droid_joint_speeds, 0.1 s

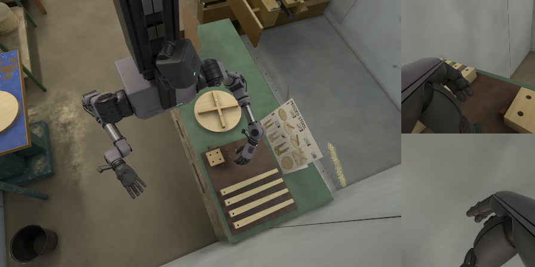R joints -50 15 135 0 25 -172, 311 -284 1375, 53 17 83, 81 18 -56, 96, tips 15 -12 123, 26 105 124, 5 106 125, -16 106 122, -40 102 103. L joints -19 39 96 88 -55 -49, 319 336 992, -12 -37 -92, -79 59 -14, 44, tips 15 -17 124, 23 -76 125, 5 -77 125, -13 -77 122, -34 -77 110. Torso joints 738. Base. Camera 603 -138 2409, -34 22 -92, 43 90 5

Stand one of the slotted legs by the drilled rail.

[-0.02, 0.02, 0.01, 0.05, 0.01, -0.04, 0.00, 0.000, 0.000, 0.000, 0.000, 0.000, 0.000, 0.000, 0.000, 0.000, 0.000, 0.000, 0.000, 0.000, 0.000, 0.000, -0.02, 0.00, 0.01, 0.00, 0.01, 0.00, 0.54, 0.000, 0.000, 0.000, 0.000, 0.000, 0.000, 0.000, 0.000, 0.000, 0.000, 0.000, 0.000, 0.000, 0.000, 0.000, 0.000, 0.169, 0.021, -0.29]
